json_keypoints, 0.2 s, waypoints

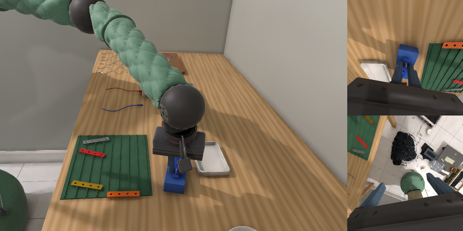R 641 18 268, 0 0 -100, 0 -100 0, 110. L 1049 322 48, -16 23 -96, -82 -57 0, 15. Camera 1376 -110 498, -55 68 -49, 74 66 8
{"right": {"points": [641.7, 17.7, 388.4, 641.3, 82.5, 268.2, 641.4, -47.5, 268.5]}, "left": {"points": [1068.5, 294.5, 163.2, 1034.8, 311.5, 48.0, 1063.5, 331.5, 47.8]}}

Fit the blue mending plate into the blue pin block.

{"right": {"points": [641.3, 17.8, 388.3, 641.1, 82.6, 268.2, 641.2, -47.4, 268.4]}, "left": {"points": [1067.8, 294.9, 158.8, 1040.4, 316.4, 43.5, 1056.8, 327.8, 43.5]}}
